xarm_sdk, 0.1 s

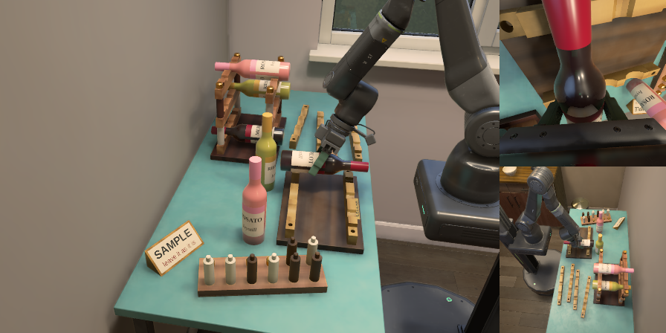R 458 -29 95, 43 25 -87, -3 97 26, 58. Base. Camera 452 985 757, 15 -82 -55, -98 -19 1
arm.set_servo_cartesian([457.9, -29.3, 94.7, 163.4, 24.8, 174.9])
arm.set_gripper_position(446)
base.move(0.0, 0.0, 0.0)

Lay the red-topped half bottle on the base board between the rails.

arm.set_servo_cartesian([456.6, -30.0, 91.1, 163.5, 25.2, 175.0])
arm.set_gripper_position(368)
base.move(-0.2, 0.2, 0.0)
